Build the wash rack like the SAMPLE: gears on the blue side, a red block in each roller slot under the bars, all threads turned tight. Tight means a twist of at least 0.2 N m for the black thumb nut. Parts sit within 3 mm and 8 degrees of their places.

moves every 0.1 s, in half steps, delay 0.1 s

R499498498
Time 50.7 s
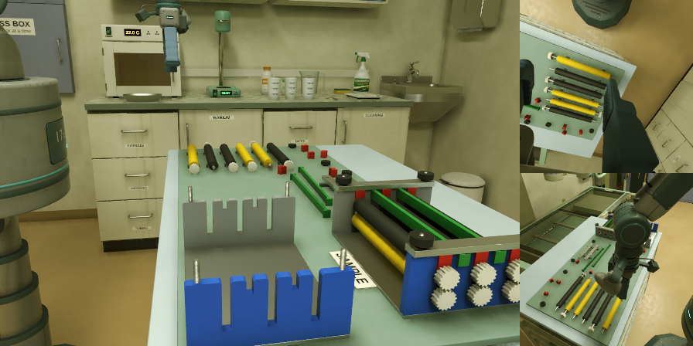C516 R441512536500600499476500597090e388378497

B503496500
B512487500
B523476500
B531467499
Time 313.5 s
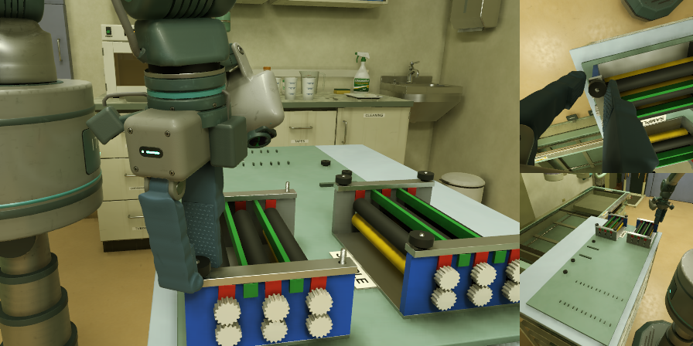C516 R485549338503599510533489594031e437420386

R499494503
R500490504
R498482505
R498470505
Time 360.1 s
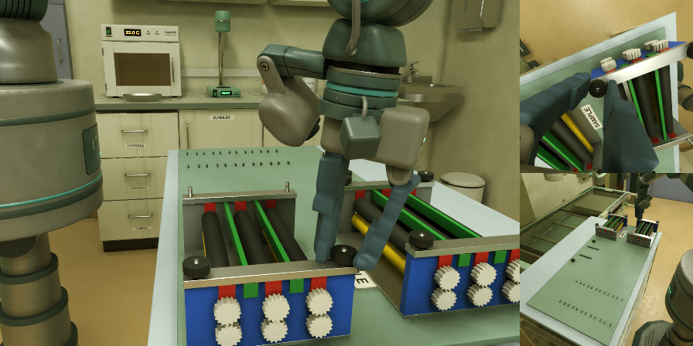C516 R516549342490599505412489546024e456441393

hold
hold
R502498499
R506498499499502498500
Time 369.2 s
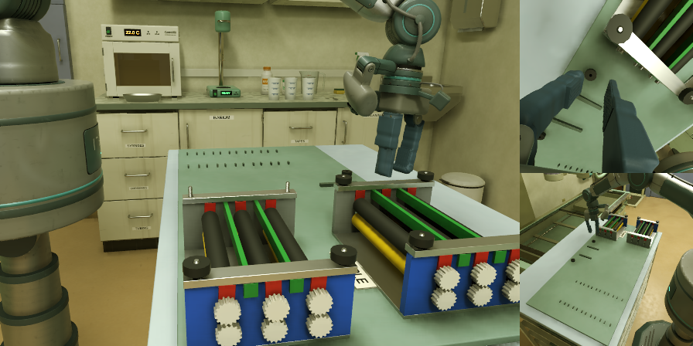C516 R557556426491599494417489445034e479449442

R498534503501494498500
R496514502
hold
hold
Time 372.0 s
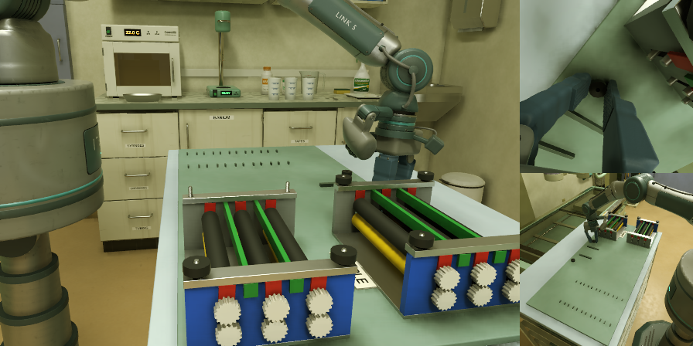C516 R558570427491599494420489440024e481458442

R450436478500496500500
R420436465500492500500
R397448456500490500500
R387458451499490502500
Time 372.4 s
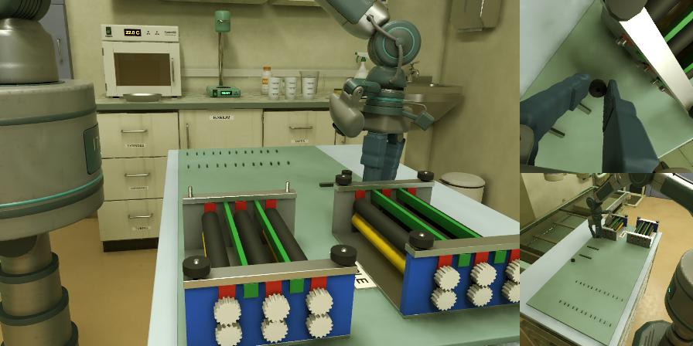C516 R548559423493600493422490438024e476438439

R386462449500490503500
R387464450500488503500
R387464449499488502500
R385462449497488503500
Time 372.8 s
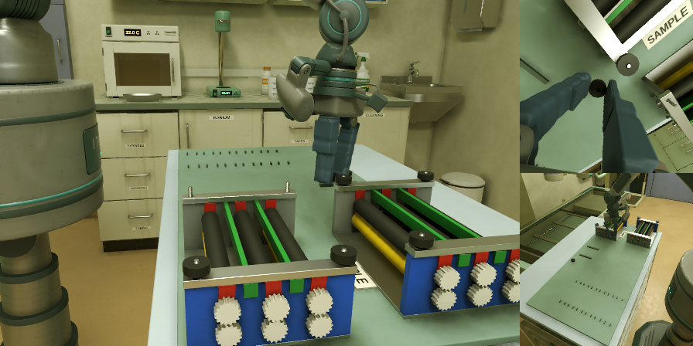C516 R524551412494600493428491431024e464417433

R385462448497488503500
R386464449500488503500
R386464448500488503500
R385464448499488501500
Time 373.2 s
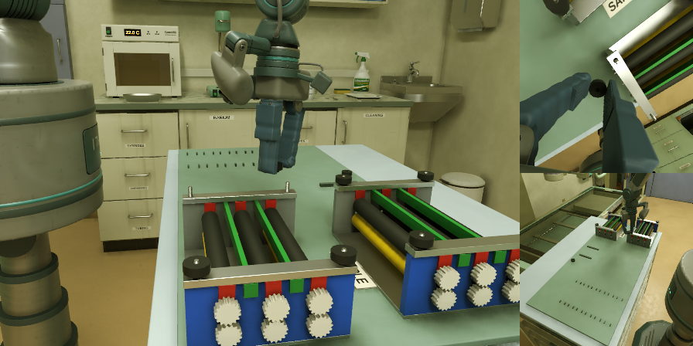C516 R500543401494600492434490425024e451402427

R387468450499490501500
R398484455499492501500
R415500460497492503500
R447516474
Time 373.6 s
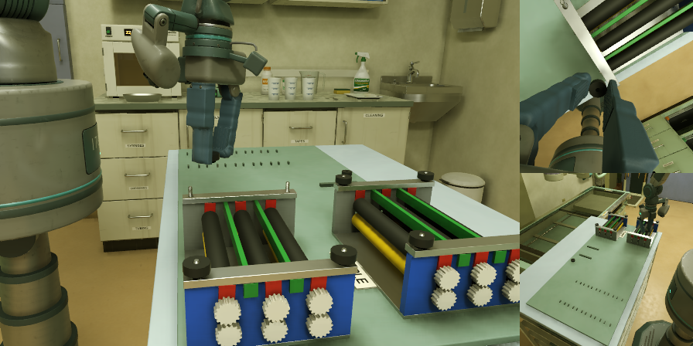C516 R474538390495600492441490420024e435391420

R476522489500498503500
R492516496
hold
R498496501499500498500
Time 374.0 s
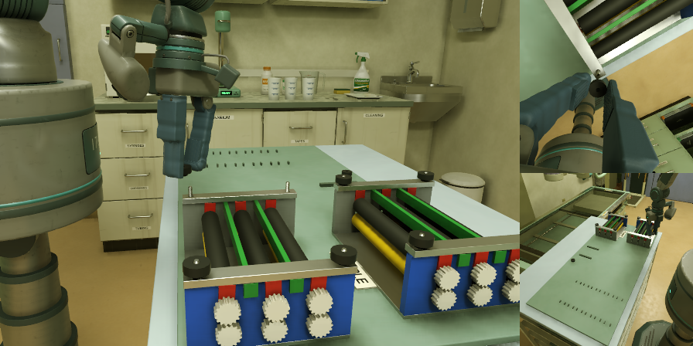C516 R470541387493599491442489419024e436393418

hold
hold
hold
hold
hold
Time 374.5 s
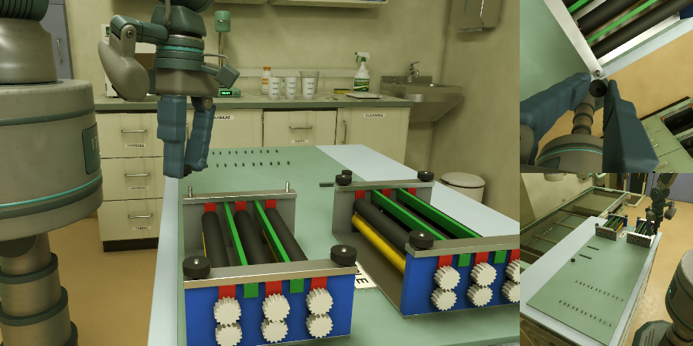C516 R470541387494599491442489419024e436393418

R498498501
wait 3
R498500501
R500502500
R504504499
R506504498
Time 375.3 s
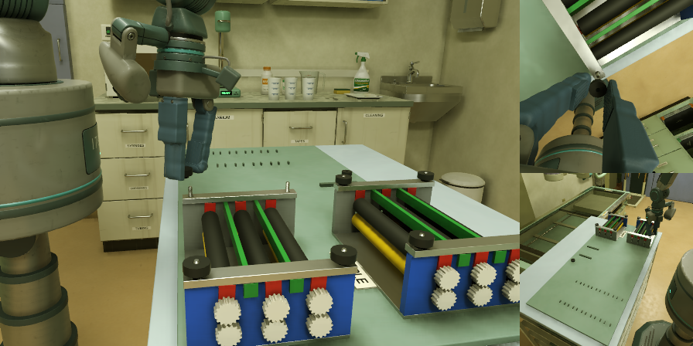C516 R470542387494599491442489419024e436393418

R506504498498500501500
R506504498
R504504499
R500504500
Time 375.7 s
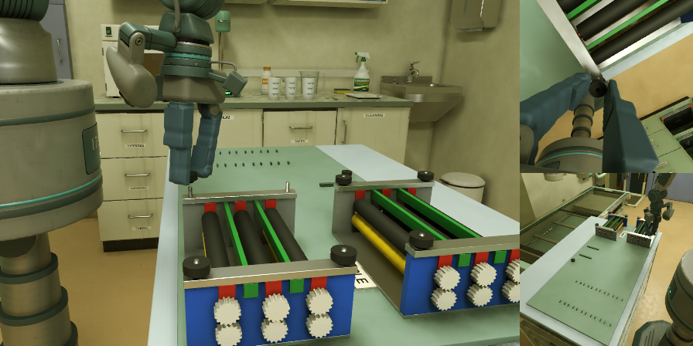C516 R472544386493599490442488419024e438395417

R498504501
R497506500
R498508501
R498508501
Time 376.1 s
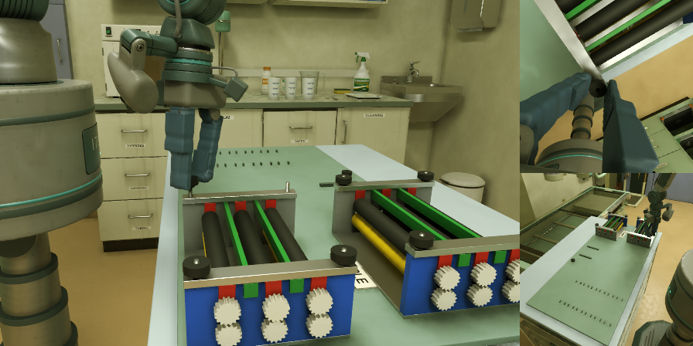C516 R472545386493599490442488419024e439396417

R498510501
R498510501
R498508501
R498498501
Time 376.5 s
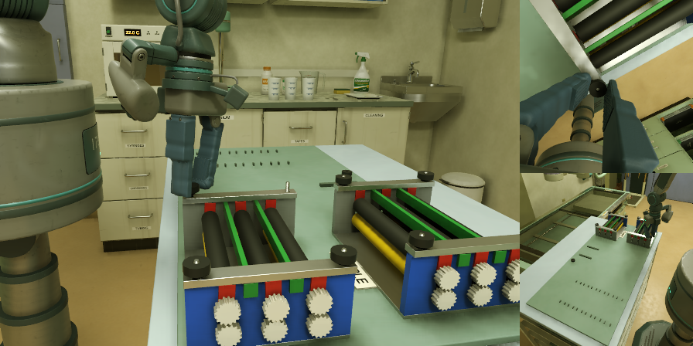C516 R472547386493599490442488419024e441398416

hold
R497498503
hold
hold
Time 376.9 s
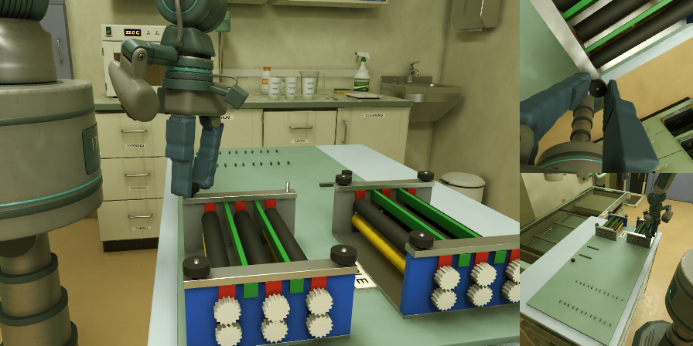C516 R472547386493599490442488419024e441398416

hold
hold
hold
hold
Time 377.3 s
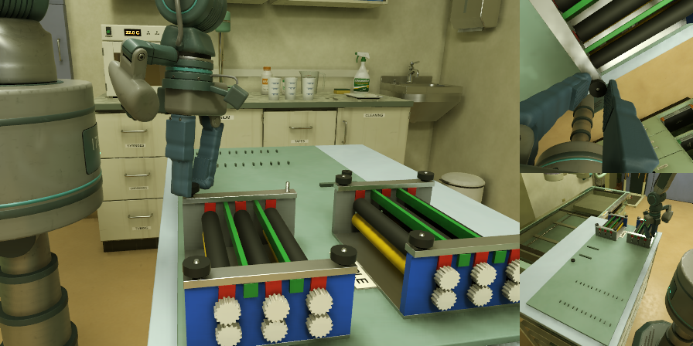C516 R472547386493599490442488419024e441398416

R494498505500530500500
R491498508500564500500
R491498511500590500500
R492498514501606498500
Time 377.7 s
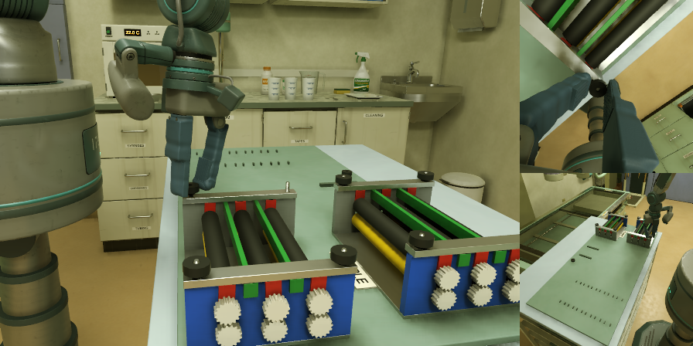C516 R471547387490599493415488448024e441398415

R494498515501614498500
R498498516501614498500
R501498516502614498500
R504498516502614500500
